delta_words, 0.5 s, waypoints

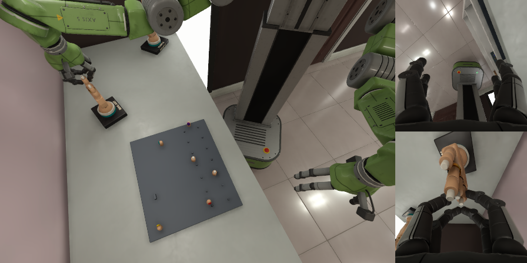R -411 461 484, -12 96 25, -90 0 -43, 12, tips 18 -13 146, 18 15 146, -18 6 145, -18 -7 144. L 360 537 108, 0 100 0, -97 0 24, 126, tips 18 74 147, 18 -74 147, -18 -74 147, -18 74 147. Base. Camera 638, -1 87 48, 100 1 0

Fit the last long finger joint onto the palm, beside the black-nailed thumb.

R up 5 tipaway 0 open 14t500492500i500507500m500511501r500489501 L right 0 tipaway 0 B500500500
